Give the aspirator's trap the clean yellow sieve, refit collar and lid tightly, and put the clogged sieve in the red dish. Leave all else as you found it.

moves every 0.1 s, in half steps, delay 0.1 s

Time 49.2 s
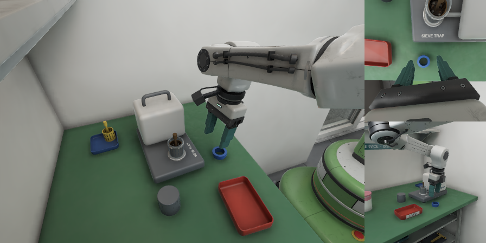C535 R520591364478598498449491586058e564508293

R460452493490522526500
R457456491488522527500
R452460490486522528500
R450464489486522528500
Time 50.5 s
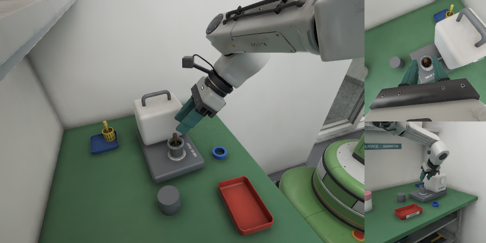C535 R495575359434575493489500599038e560495293

R483530496
R480538498
R481534497
R483530496
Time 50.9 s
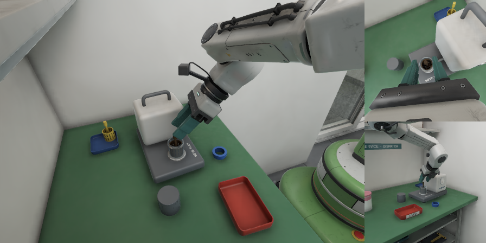C535 R492580359434575493489500599038e559498294

R486526497500500500462
R491518500
hold
hold
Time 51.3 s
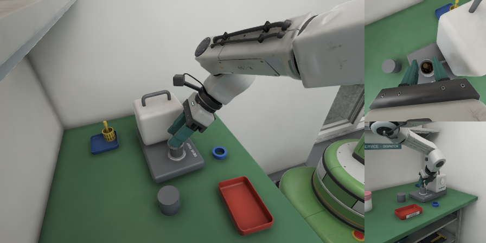C535 R489586358434575493489500599038e558502295

hold
hold
hold
hold
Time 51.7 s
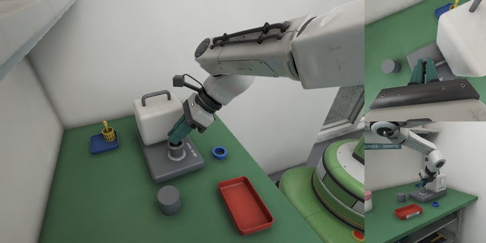C535 R489586358434575493489500599011e558502295

R500500500
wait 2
R500496500
R500482500e500484500
R500464500e500466500
R500448500e500452500
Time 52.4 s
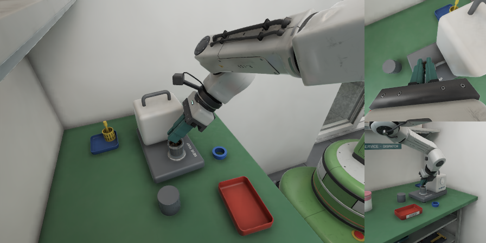C535 R489583358434575493489500599010e558501295

R500446500e500450500
R500446500e501450497
R500456500e502458499
R500474500e501472502
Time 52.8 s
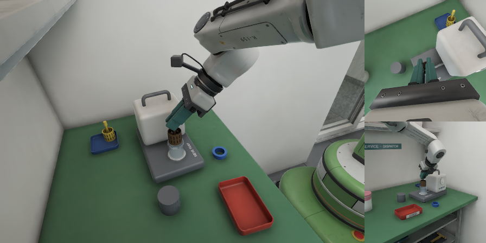C535 R489571358434575493489500599010e558488295

hold
hold
hold
hold
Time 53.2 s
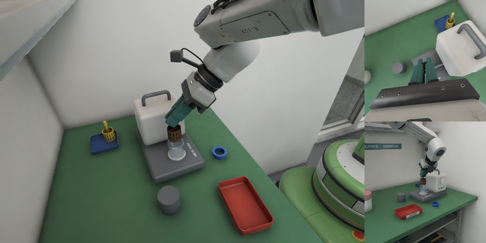C535 R489571358434575493489500599010e558487295

hold
R523500479498494501500
R549502457498486501500
R567502438501480502500
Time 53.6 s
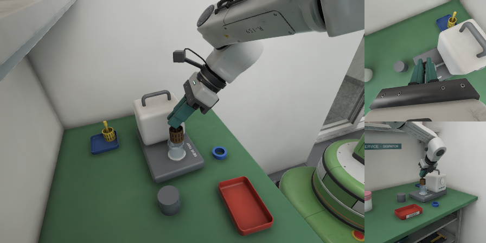C535 R492571355434574490486501599010e559487294

R574504430500478500500
R581508425500476500500
R581512425500474500500
R580514428500474500500
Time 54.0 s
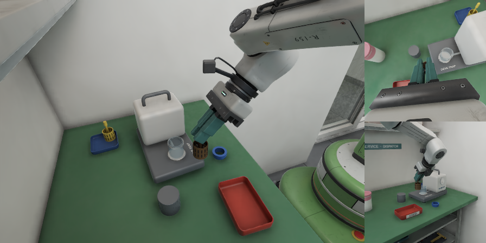C535 R508572341436574480470500596010e574488287

R580518428499476498500
R580526428499476498500
R573534433500476500500e584516487
R557542451500480500500e566530497
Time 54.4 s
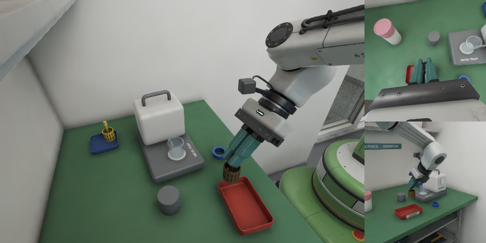C535 R524577326441574469454500589010e592489281

R537542469498484501500
R517528484
R504510494500496500500
hold
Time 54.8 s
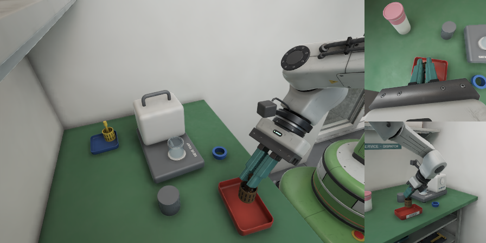C535 R531584319443574463446500584010e602495281

hold
hold
R494498507500504500500
R487500510500506500500
R488500507
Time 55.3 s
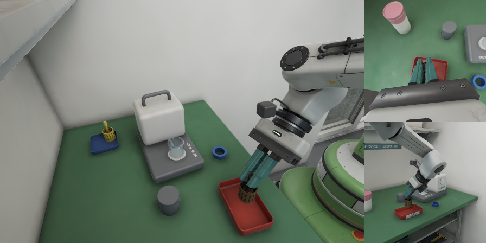C535 R530584320443574464446500584010e601495281

hold
hold
hold
R500516500
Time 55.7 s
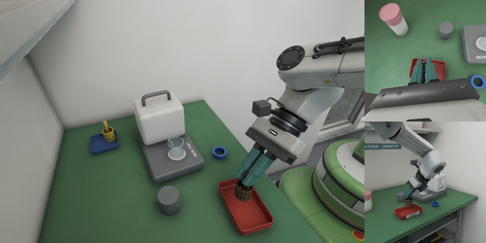C535 R529584321443574465448500585010e600495282

R500534500
R501544502
R501542502
R500532500
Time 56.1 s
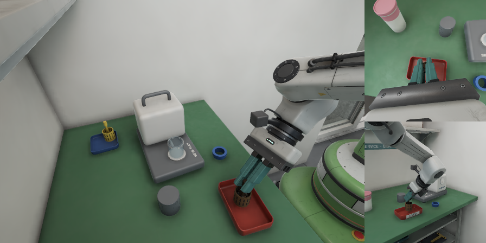C535 R529592321443574465448500585010e599500283

R500520500
R501508502
hold
R500502500
hold
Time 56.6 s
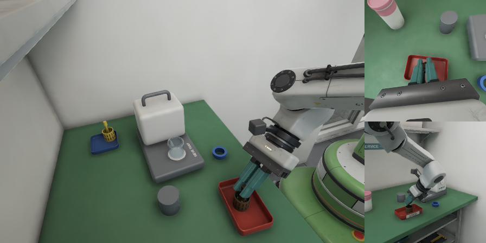C535 R529595321443574465448500585010e599502284

hold
R500500500
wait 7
R500500500500500500520
hold
hold
hold
hold
hold
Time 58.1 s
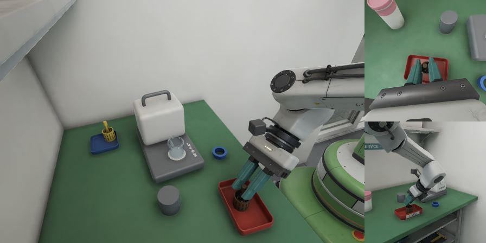C535 R529595321443574465448500585025e599502284

hold
hold
R500494500
R500476500
R496458502
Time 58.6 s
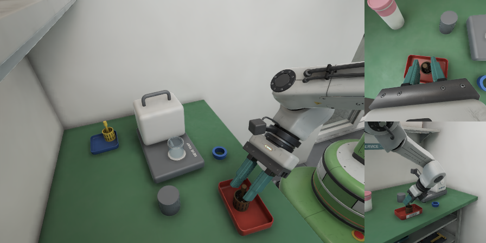C535 R529594321443574465448500585030e599502284

R480458509501502497500
R456470519503504497500
R427480528504510494500
R408486534505514491508
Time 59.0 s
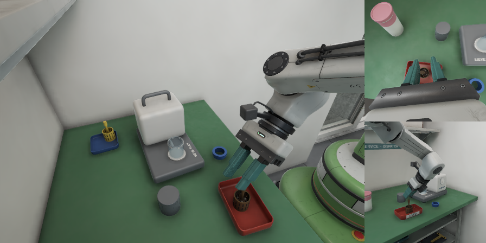C535 R523587324444576467449500586030e594497283

R398488536504518489500
R397488534506518489500
R397488534506518489500e414472529
R399486533504516489500
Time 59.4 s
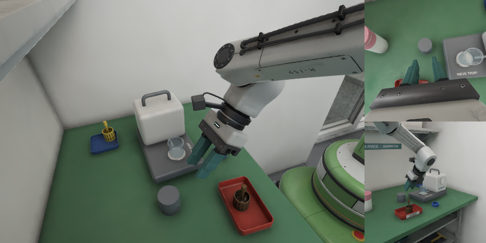C535 R502584331446581476460500592038e575491287

R400488537504518489500
R400488537504518489500
R401490539504516489500
R405490542504516489500
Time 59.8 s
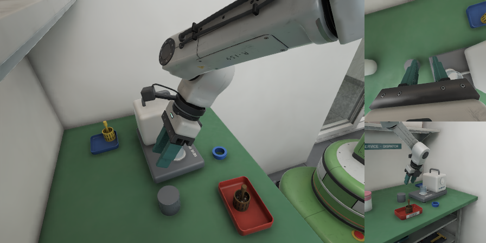C535 R481582338451586485472501596038e558485295

R414490542504516489500
R421494543502516490500
R424496546502514490500
R426496550503514492500
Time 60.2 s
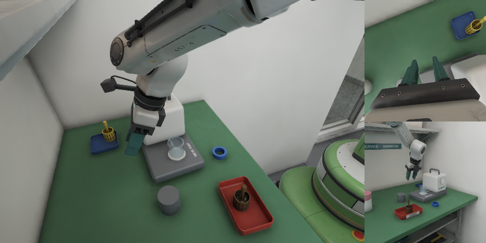C535 R463581347456590492483501599038e544483306

R428496551502510495500
R433500556500506496500
R436502563
R439504566
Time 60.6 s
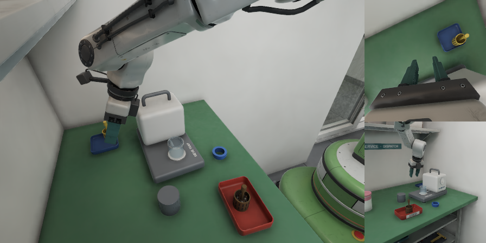C535 R448580359460592496489500599038e534488320

R448506571
R452508575e467514584
R459510581e469514590
R467512580499500503500e475516587
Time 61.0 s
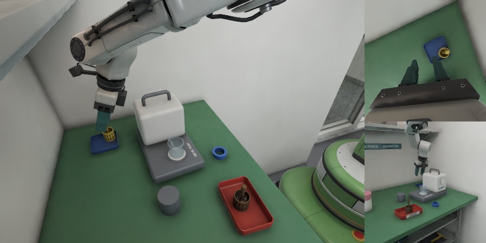C535 R437582374460592496489500599038e526493337

R479512572
R486510558
R492504532
hold
